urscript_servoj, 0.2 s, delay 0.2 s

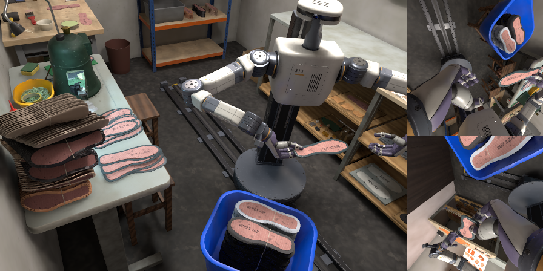R joints 66 59 -66 110 -61 52 -56, 506 -81 912, 2 100 8, 11 8 -99, 0, tips 15 38 124, 21 54 125, 4 51 126, -13 47 122, -28 49 109. L joints 79 73 -78 100 -43 83 -96, 433 232 923, -42 -91 -5, -19 3 98, 40, tips 15 -19 124, 21 -74 126, 4 -74 126, -12 -75 122, -28 -77 109. Torso joints 538. Base. Camera 1386 -457 1706, -76 1 -65, -4 100 6
servoj([1.1474, 1.0239, -1.1593, 1.9194, -1.0697, 0.9081, -0.9717]) # right
rq_move(255) # right
set_thumb([0.015, 0.038, 0.124]) # right
set_index([0.021, 0.054, 0.125]) # right
set_middle([0.004, 0.051, 0.126]) # right
set_ring([-0.013, 0.047, 0.122]) # right
set_little([-0.028, 0.049, 0.109]) # right
servoj([1.3811, 1.2756, -1.3580, 1.7494, -0.7430, 1.4544, -1.6684]) # left
rq_move(149) # left
set_thumb([0.015, -0.019, 0.124]) # left
set_index([0.021, -0.074, 0.126]) # left
set_middle([0.004, -0.074, 0.126]) # left
set_ring([-0.012, -0.075, 0.122]) # left
set_little([-0.028, -0.077, 0.109]) # left
set_torso([0.538])
set_base([0.000, 0.000, 0.0000])

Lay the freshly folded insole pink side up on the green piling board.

servoj([1.1533, 1.2698, -1.2203, 2.1369, -1.4354, 0.6164, -0.4366]) # right
set_thumb([0.015, 0.051, 0.119]) # right
set_index([0.021, 0.047, 0.123]) # right
set_middle([0.005, 0.046, 0.123]) # right
set_ring([-0.013, 0.048, 0.122]) # right
rq_move(150) # left
set_thumb([0.015, -0.020, 0.124]) # left
set_index([0.021, -0.075, 0.125]) # left
set_base([0.000, 0.000, 0.0001])
